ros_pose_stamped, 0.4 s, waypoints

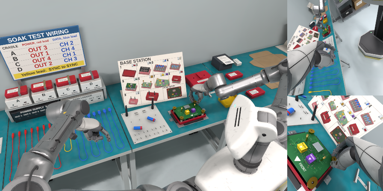R 612 -375 52, -2 -1 -100, 98 17 -2, 15, tips 16 35 135, 25 65 135, 7 66 135, -11 47 60. L 512 321 231, 0 14 -99, -6 99 14, 0, tips 27 -85 102, 31 -119 131, 6 -44 70, -11 -41 63. Base. Camera -113 455 998, 65 -40 -65, -54 -84 -1
right_pose: {position: {x: 0.6122, y: -0.3750, z: 0.0525}, orientation: {x: -0.643, y: -0.766, z: 0.010, w: 0.002}}
right_gripper: {position: 0.0147}
right_thumb: {thumb_x: 0.0159, thumb_y: 0.0347, thumb_z: 0.1347}
right_index: {index_x: 0.0250, index_y: 0.0655, index_z: 0.1346}
right_middle: {middle_x: 0.0069, middle_y: 0.0657, middle_z: 0.1353}
right_ring: {ring_x: -0.0107, ring_y: 0.0470, ring_z: 0.0602}
left_pose: {position: {x: 0.5117, y: 0.3209, z: 0.2311}, orientation: {x: -0.032, y: 0.997, z: 0.072, w: 0.003}}
left_gripper: {position: 0.0000}
left_thumb: {thumb_x: 0.0272, thumb_y: -0.0853, thumb_z: 0.1023}
left_index: {index_x: 0.0312, index_y: -0.1188, index_z: 0.1309}
left_middle: {middle_x: 0.0056, middle_y: -0.0436, middle_z: 0.0704}
left_ring: {ring_x: -0.0106, ring_y: -0.0411, ring_z: 0.0633}
base: {forward: 0.0000, left: 0.0000, turn_left: 0.000}

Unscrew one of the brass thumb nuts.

right_pose: {position: {x: 0.6144, y: -0.3764, z: 0.0526}, orientation: {x: -0.453, y: -0.892, z: 0.002, w: 0.000}}
right_gripper: {position: 0.0003}
right_thumb: {thumb_x: 0.0159, thumb_y: 0.0507, thumb_z: 0.1297}
right_index: {index_x: 0.0242, index_y: 0.0608, index_z: 0.1335}
right_middle: {middle_x: 0.0066, middle_y: 0.0590, middle_z: 0.1326}
right_ring: {ring_x: -0.0107, ring_y: 0.0463, ring_z: 0.0605}
left_pose: {position: {x: 0.5120, y: 0.3210, z: 0.2310}, orientation: {x: -0.032, y: 0.997, z: 0.073, w: 0.003}}
left_thumb: {thumb_x: 0.0273, thumb_y: -0.0855, thumb_z: 0.1026}
left_index: {index_x: 0.0312, index_y: -0.1190, index_z: 0.1309}
left_middle: {middle_x: 0.0063, middle_y: -0.0433, middle_z: 0.0696}
left_ring: {ring_x: -0.0105, ring_y: -0.0402, ring_z: 0.0641}
